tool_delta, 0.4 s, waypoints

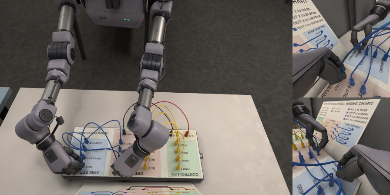R -218 761 263, 46 88 11, 42 -10 -90, 5, tips 15 35 125, 21 55 126, 5 54 125, -11 49 122, -29 51 110. L -76 756 263, -30 93 23, 58 -2 81, 5, tips 15 -35 124, 21 -55 125, 5 -55 125, -11 -50 122, -29 -52 109. Base. Camera 839, 3 79 61, 100 -4 0

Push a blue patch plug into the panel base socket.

R500499502500500500495t504524491i498480491m500496498r500501500l500500500 L504501494500500500495t503485495i499512495m500505497r499499500
